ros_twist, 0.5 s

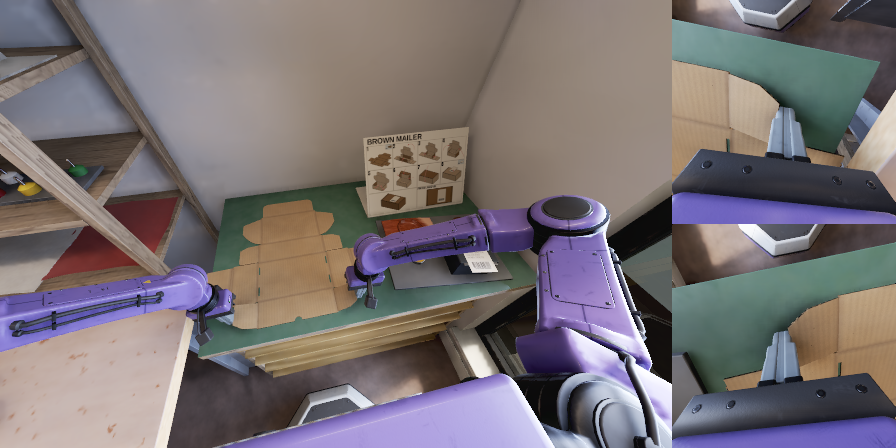R 401 -139 17, 0 10 -100, -1 100 10, 0. L 399 233 17, 0 -11 -99, 0 99 -11, 0. Base. Head -11 49. Camera 127 -15 665, 65 -13 -75, -20 -98 0

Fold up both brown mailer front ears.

right_twist: {linear: {x: 0.001, y: 0.058, z: 0.059}, angular: {x: 0.44, y: 0.01, z: 0.01}}
right_gripper: {position: 0.000}
left_twist: {linear: {x: 0.002, y: -0.056, z: 0.058}, angular: {x: -0.43, y: 0.01, z: 0.01}}
left_gripper: {position: 0.000}
cmd_vel: {linear: {x: 0.000, y: 0.000}, angular: {z: 0.000}}
head: {pan: 0.00, tilt: 0.00}
